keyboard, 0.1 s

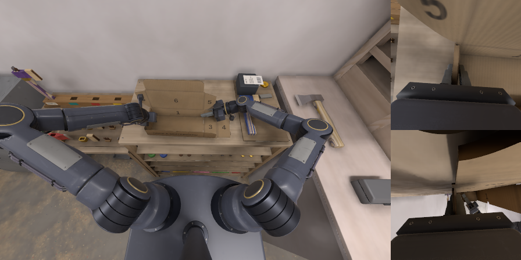R 45 666 489, -91 42 3, -3 -1 -100, 3. L -247 666 458, 2 88 47, 100 0 -5, 16. Base. Head 1 60. Camera 693, 0 86 50, 100 0 0

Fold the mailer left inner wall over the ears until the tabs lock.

R> x3 L> a1 i1 x7
